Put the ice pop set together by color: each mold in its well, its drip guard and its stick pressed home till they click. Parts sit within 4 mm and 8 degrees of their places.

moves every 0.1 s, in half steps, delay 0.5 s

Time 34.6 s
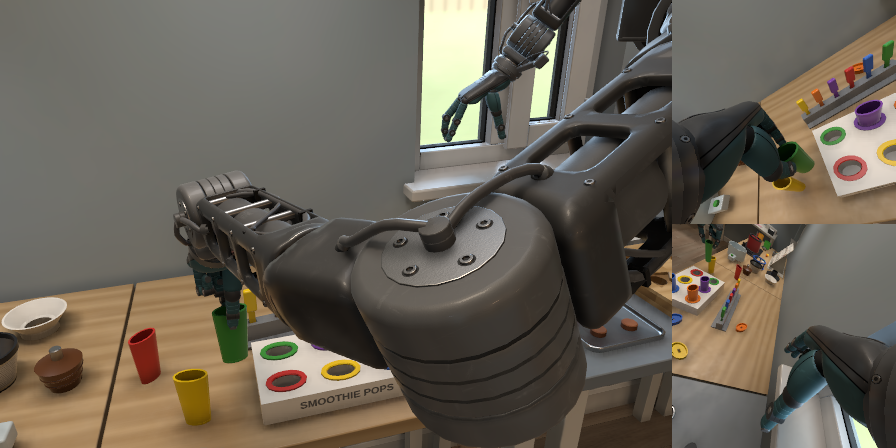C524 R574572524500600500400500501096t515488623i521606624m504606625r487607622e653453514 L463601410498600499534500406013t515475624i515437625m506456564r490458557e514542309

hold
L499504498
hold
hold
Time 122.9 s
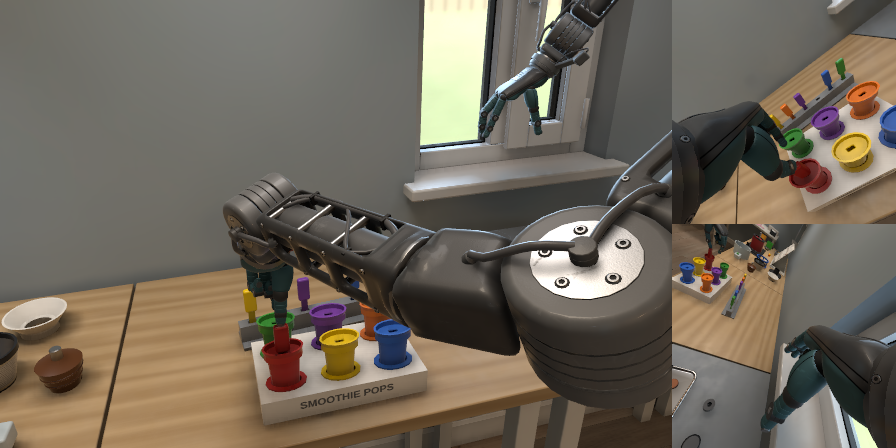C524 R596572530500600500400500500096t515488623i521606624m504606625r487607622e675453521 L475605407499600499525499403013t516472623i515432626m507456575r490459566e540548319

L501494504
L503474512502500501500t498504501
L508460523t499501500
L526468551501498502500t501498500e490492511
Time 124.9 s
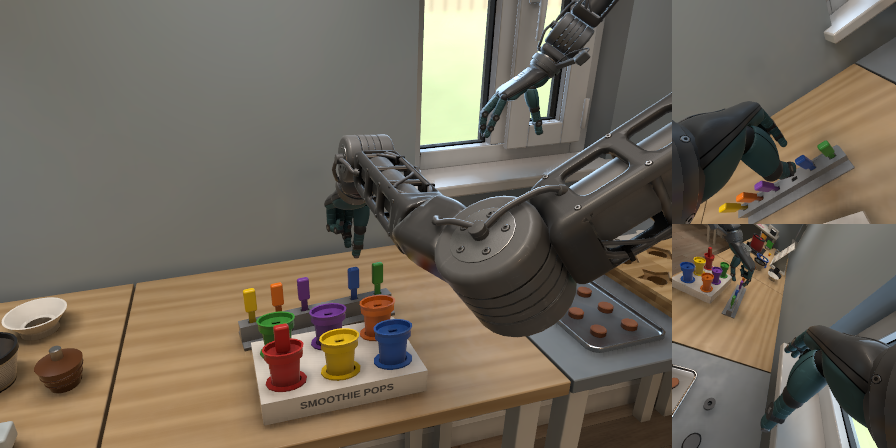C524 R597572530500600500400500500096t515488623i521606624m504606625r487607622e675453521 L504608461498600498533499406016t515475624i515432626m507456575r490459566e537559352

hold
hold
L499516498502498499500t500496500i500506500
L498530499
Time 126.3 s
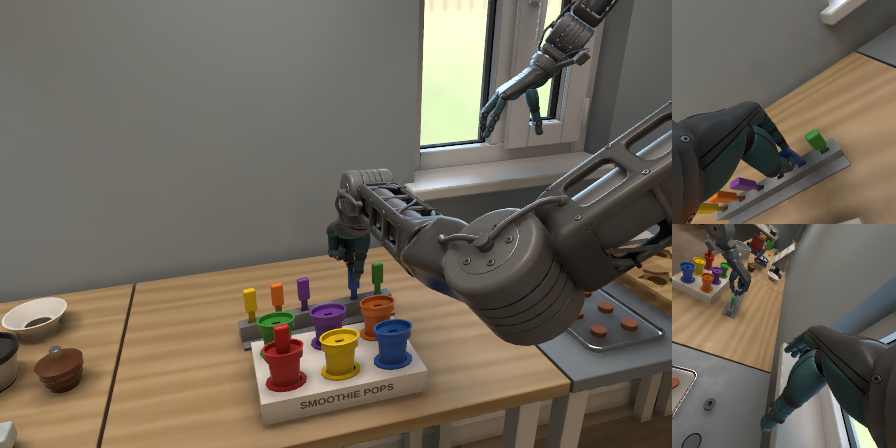C524 R597572530500600500400500500096t515488623i521606624m504606625r487607622e675453521 L503619461499600499534500406003t515468625i516443627m507456575r490459566e539562353

L500474500m500500497r500500497
L498448501t501491498m500500497
L499418496
L503398489500502500500t502491498m500500497r500500497
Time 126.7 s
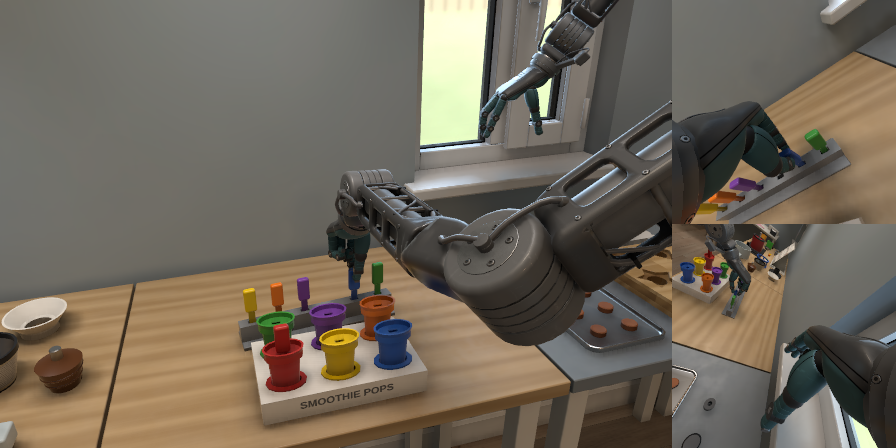C524 R597572530500600500400500500096t515488623i521606624m504606625r487607622e675453521 L504619461499600499534500406002t515467624i517445626m507456572r490459564e539563353

L508396467500504500500
L515410445498506501500
L524446415498506501500m500500497r500499498e497472416
L531480397500506500500e514476393
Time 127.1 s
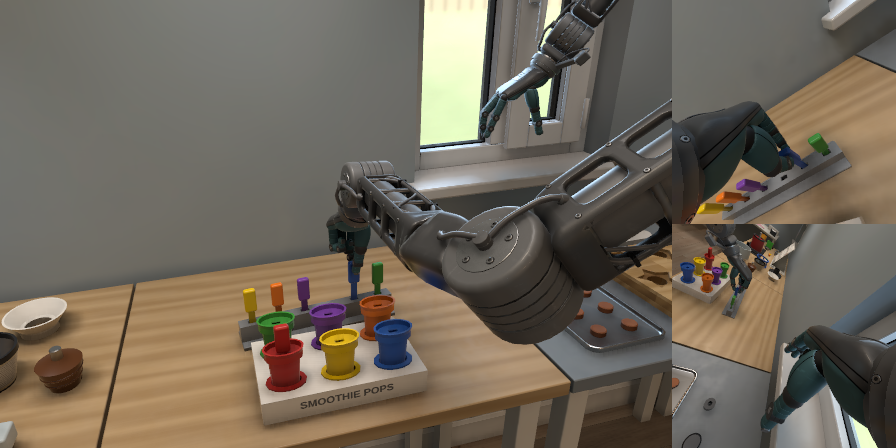C524 R597572530500600500400500500096t515488623i521606624m504606625r487607622e675453521 L503612461498600499534500406002t514467624i516445626m507456569r490459561e537560352

L533498388499506498500
L532500391499506498500m500499498r499499499
L530502399499506498500
L526504411499506498500
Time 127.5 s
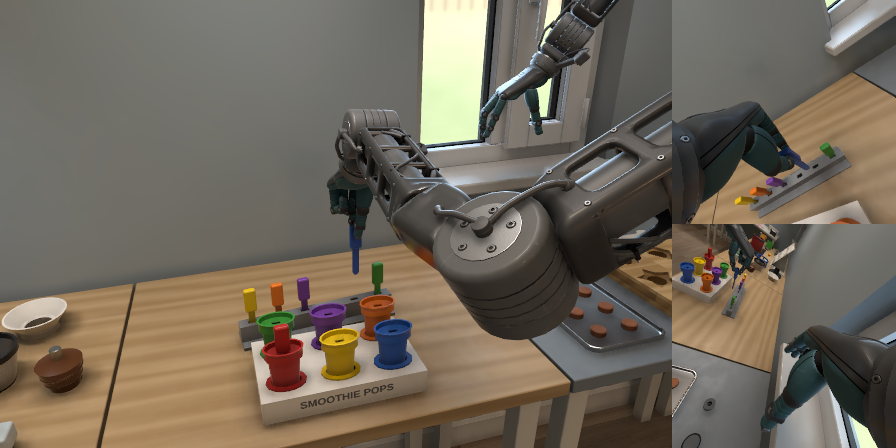C524 R597572530500600500400500500096t515488623i521606624m504606625r487607622e675453521 L507590450497600499531500405002t515467624i516445626m507456566r490459558e534553339

L521510429
L515514447500502500500
L510516466
L504516484
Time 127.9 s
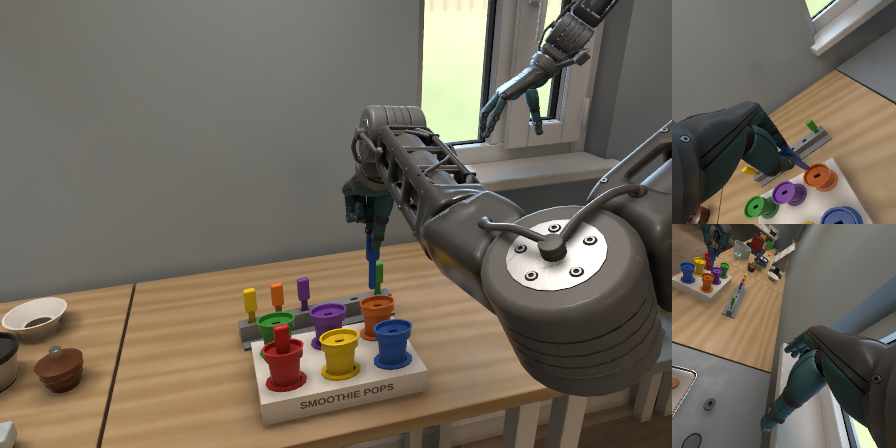C524 R597572530500600500400500500096t515488623i521606624m504606625r487607622e675453521 L513590429497600500527500404002t515467624i516445626m507456564r490458557e541547315

L501512496
hold
hold
hold
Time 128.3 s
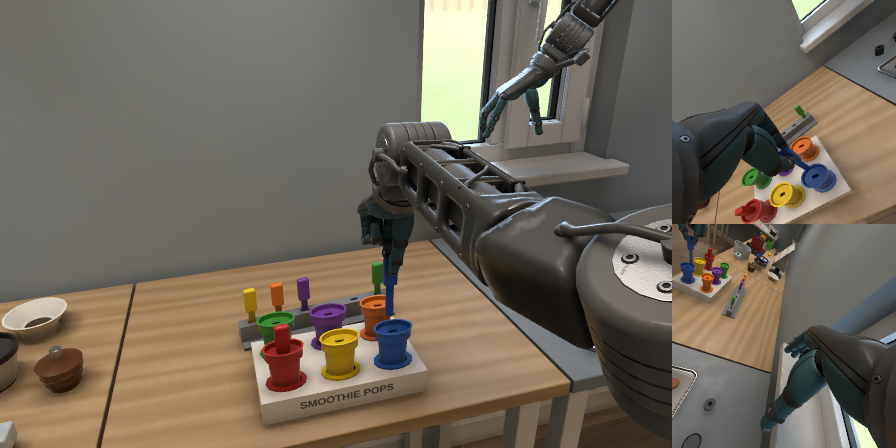C524 R597572530500600500400500500096t515488623i521606624m504606625r487607622e675453521 L517592414498600500525500403002t515467624i516445626m507455563r489457556e547541304

hold
L499504502499496498500
L497510505499492496500
L499510504499494496500
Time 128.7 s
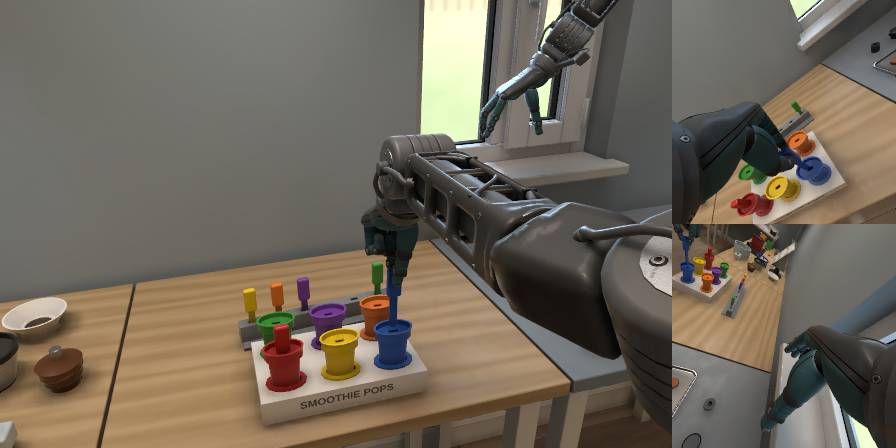C524 R597572530500600500400500500096t515488623i521606624m504606625r487607622e675453521 L517594413498600499525500403002t515467624i516445626m507455563r489457556e548541303

L501508502
L500510500
L500514500
L500510500
hold
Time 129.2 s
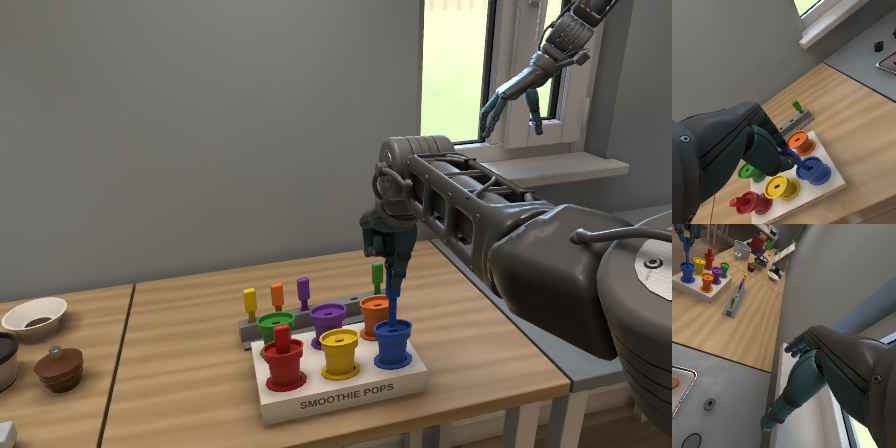C524 R597572530500600500400500500096t515488623i521606624m504606625r487607622e675453521 L517595414500600499528499404002t515467624i516445626m507455563r489457556e547543304

hold
L500520500
L499540498
L502548499
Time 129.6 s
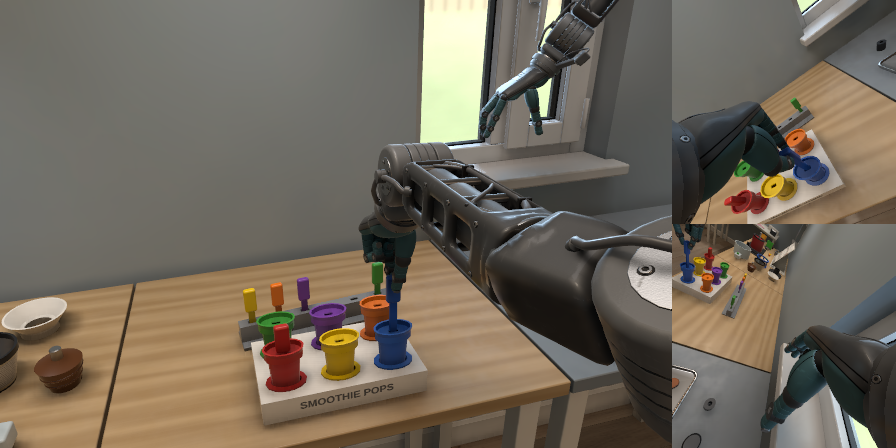C524 R597572530500600500400500500096t515488623i521606624m504606625r487607622e675453521 L517598414500600499528499404002t515467624i516445626m507455563r489457556e548543304

L502544499
L500534500
L500522500
L500510500501498502500
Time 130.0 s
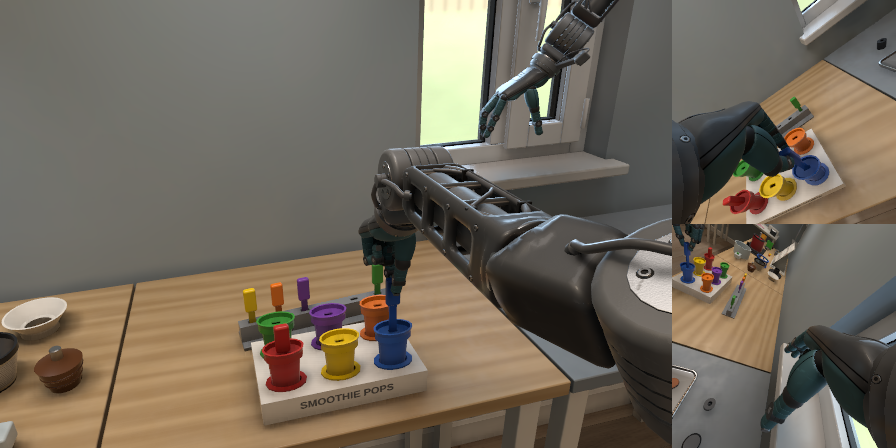C524 R597572530500600500400500500096t515488623i521606624m504606625r487607622e675453521 L517601414500600499528499404002t515467624i516445626m507455563r489457556e548545305

hold
L500500500500500500500
hold
hold
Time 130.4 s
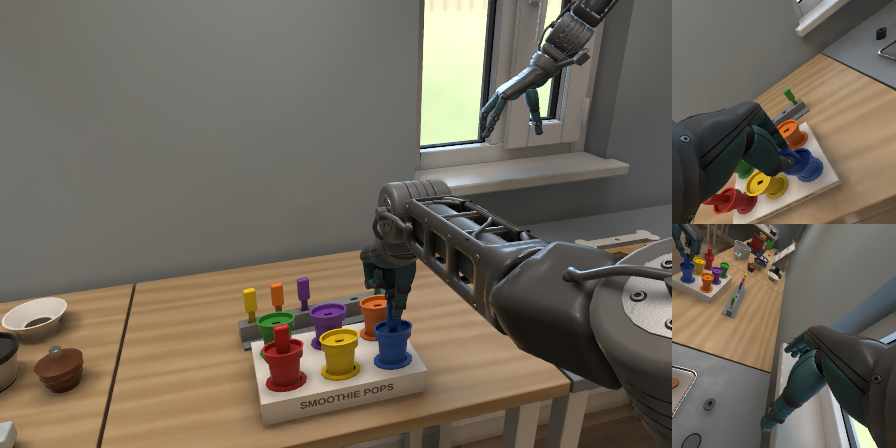C524 R597572530500600500400500500096t515488623i521606624m504606625r487607622e675453521 L517609414500600499528499404002t515467624i516445626m507455563r489457556e549548306

Lt501493498i501508497
Lt500498499i500503499
Lt500501500i500499500
Lt500503500i499497500
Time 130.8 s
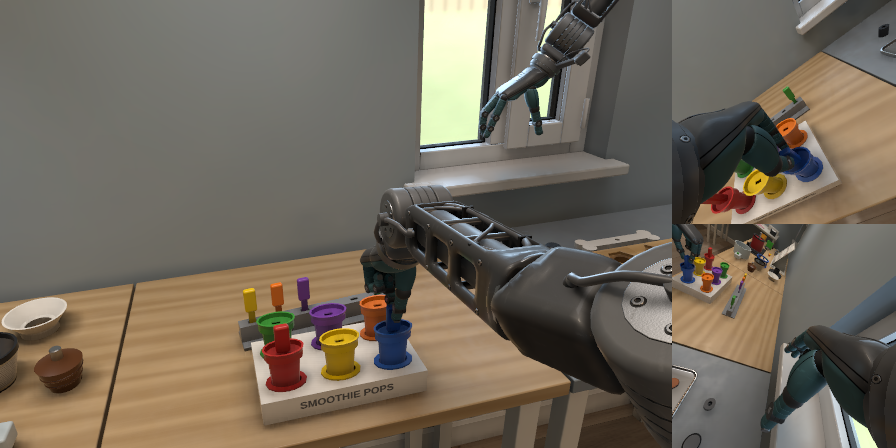C524 R597572530500600500400500500096t515488623i521606624m504606625r487607622e675453521 L517610414499600499529499404002t515467624i516445626m507455563r489457556e549548305

L500492500t500505500i499495500
L500482500t500511500i499485499m500502503r500501504
L499474498t500507500i499488499m500501503r501502506
L498470501t501502500i500492499m500501508r501502507
L497472511500504500500t500498500i500499500r500501505
L495478522501506502500m499500506r500500504
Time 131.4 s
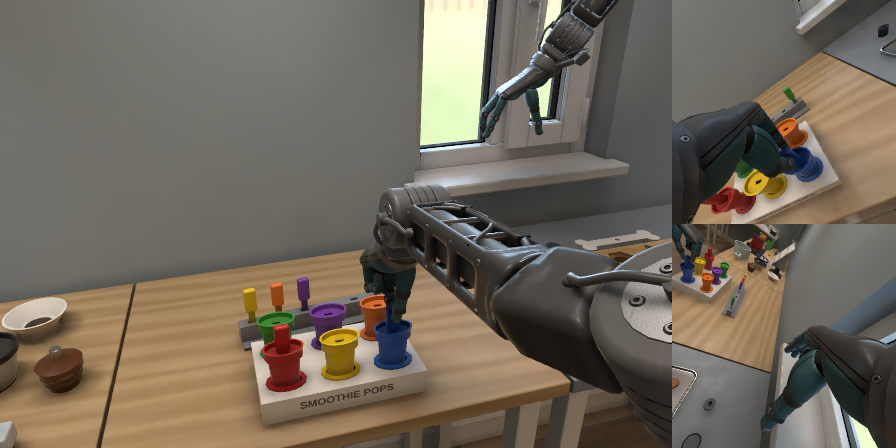C524 R597572530500600500400500500096t515488623i521606624m504606625r487607622e675453521 L517610414500600499529499404005t515469624i516443626m507455563r489457556e549548305

L496490524501506502500t500499500
L496502517m500500502
L498512509500502500500m500500502
L499516502
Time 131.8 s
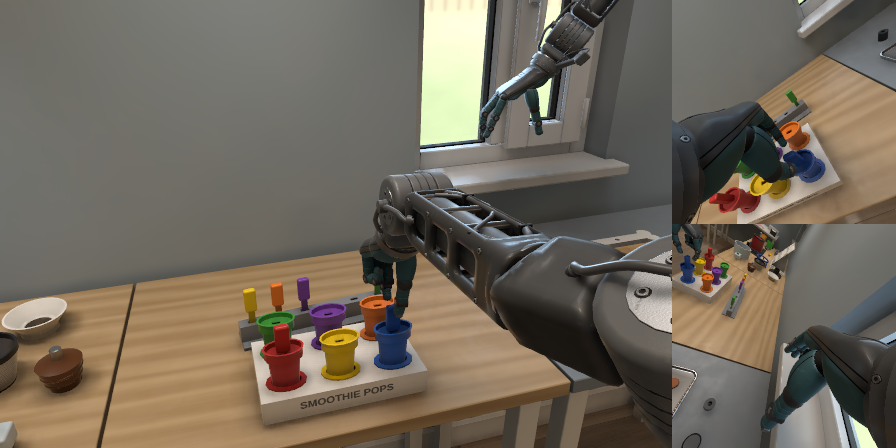C524 R597572530500600500400500500096t515488623i521606624m504606625r487607622e675453521 L517604414499600499529499404018t515476624i515431625m507457569r490460563e548546305

L501520498
L505522495
L506524492
L506528492
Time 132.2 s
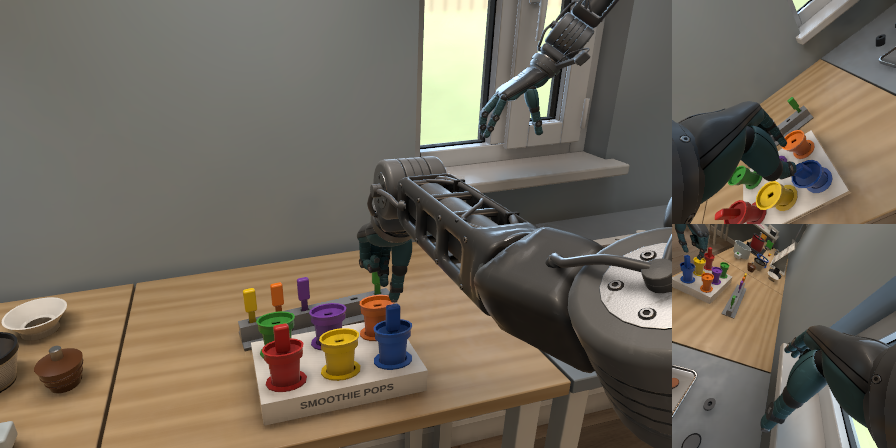C524 R597572530500600500400500500096t515488623i521606624m504606625r487607622e675453521 L516602418499600499525500403016t515475624i515431625m506457573r490459566e547548309

L507528494
Lt499504502
Lt499505502
Lt499506502
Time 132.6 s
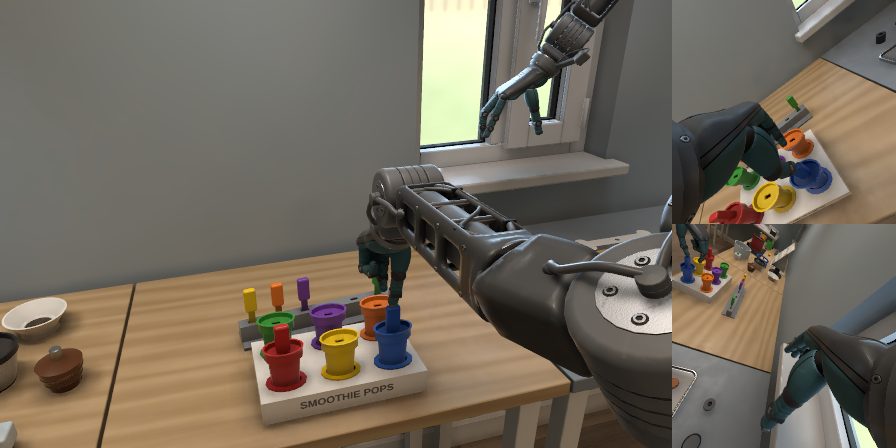C524 R596572530500600500400500500096t515488623i521606624m504606625r487607622e675453521 L516605418498600499525500403014t515473624i515431625m506457574r490459566e547548308

L507524496
L504510499t499507502
L499494504
L488474511t499505501e487490507
L474460519t500501500
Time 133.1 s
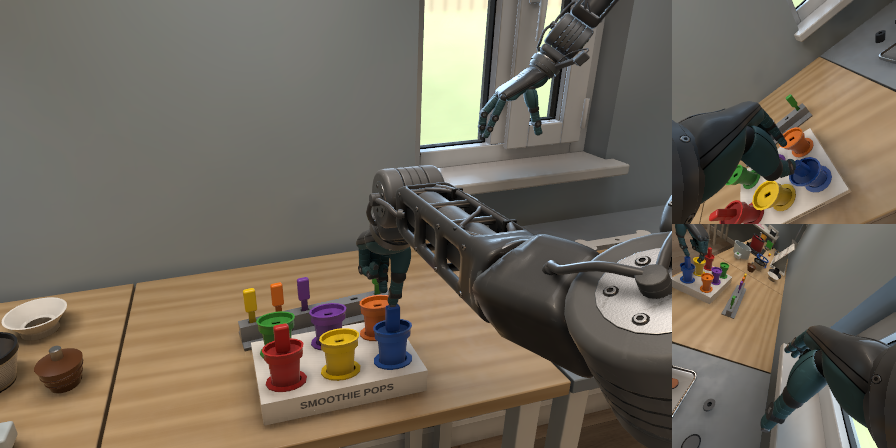C524 R596572530500600500400500500096t515488623i521606624m504606625r487607622e675453521 L516605418498600499525499403013t516472623i515431625m506457574r490459566e547548309

L440466538501498502500t500497499
L411484556501496502500
L396494568500494500500
L393498567500492500500
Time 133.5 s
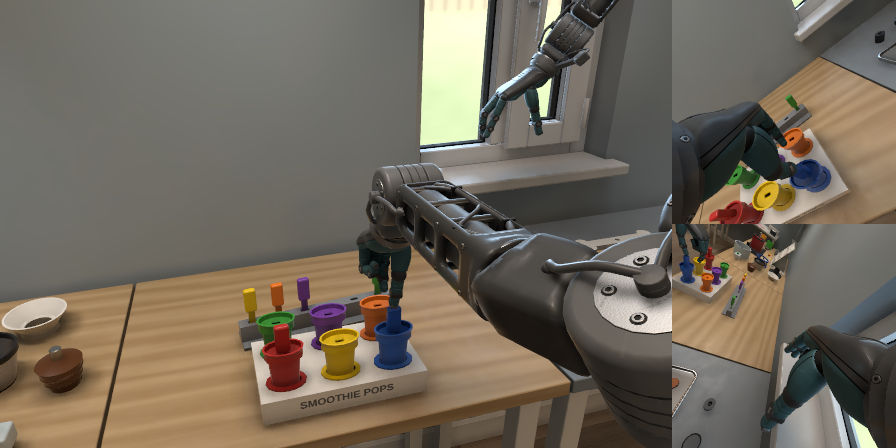C524 R597572530500600500400500500096t515488623i521606624m504606625r487607622e675453521 L515603419499600499525499403019t515478625i515431625m506457574r490459566e546548310

L393500567501492502500t500499500
L395502566501494502500
L406516559501494502500
L420532550501494502500
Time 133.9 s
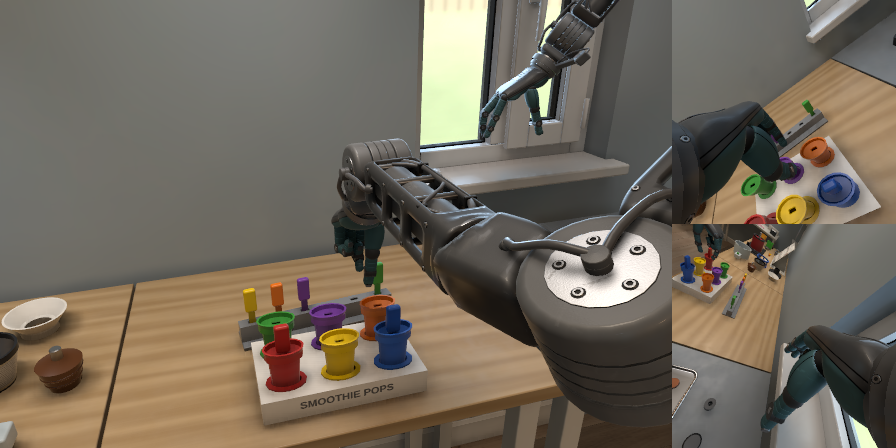C524 R597572530500600500400500500096t515488623i521606624m504606625r487607622e675453521 L501598428498600499527499404017t515476625i515431625m506457574r490459566e538550324

L446550532501496502500
L472556518
L489550505501498502500
L496534501
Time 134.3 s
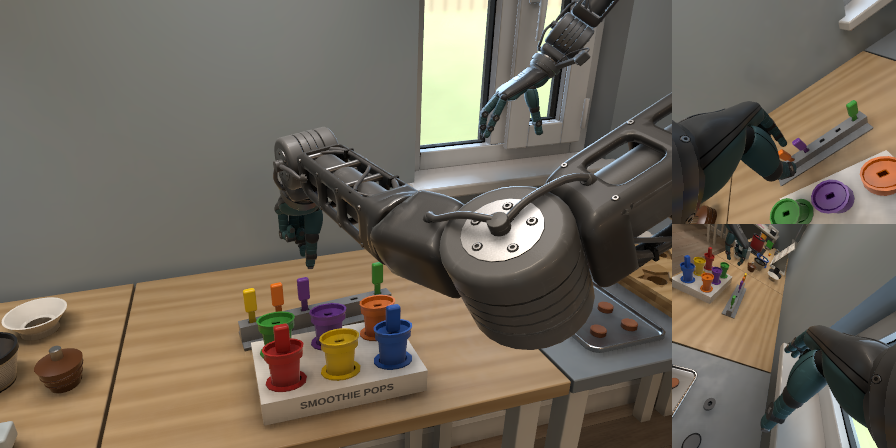C524 R596572530500600500400500500096t515488623i521606624m504606625r487607622e675453521 L476599444499600499532499405016t515475624i515431625m506457574r490459566e532551346

L498516501
hold
hold
hold
